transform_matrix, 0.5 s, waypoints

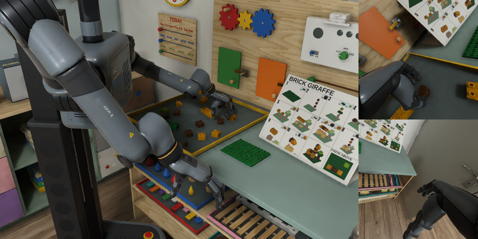R 395 -315 889, 0 0 -100, 100 0 0, 96, tips 17 -13 122, 29 106 123, 6 107 125, -18 107 121. L 462 423 747, 0 0 -100, -92 -38 0, 44, tips 17 -16 123, 26 -76 125, 6 -76 125, -13 -40 67. Base. Camera 438 -987 1464, -11 88 -47, 99 12 -1
right matrix: 0.000 1.000 0.000 0.395 1.000 0.000 0.000 -0.315 0.000 0.000 -1.000 0.889; gripper: 0.096; thumb: 0.017 -0.013 0.122; index: 0.029 0.106 0.123; middle: 0.006 0.107 0.125; ring: -0.018 0.107 0.121
left matrix: 0.384 -0.923 0.003 0.462 -0.923 -0.384 0.003 0.423 -0.002 -0.005 -1.000 0.747; gripper: 0.044; thumb: 0.017 -0.016 0.123; index: 0.026 -0.076 0.125; middle: 0.006 -0.076 0.125; ring: -0.013 -0.040 0.067
base: 0.000 0.000 0.000

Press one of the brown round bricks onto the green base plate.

left matrix: 0.385 -0.923 0.003 0.462 -0.923 -0.385 0.003 0.423 -0.001 -0.004 -1.000 0.728; gripper: 0.029; thumb: 0.017 -0.023 0.123; index: 0.025 -0.066 0.125; middle: 0.006 -0.067 0.125; ring: -0.013 -0.040 0.066
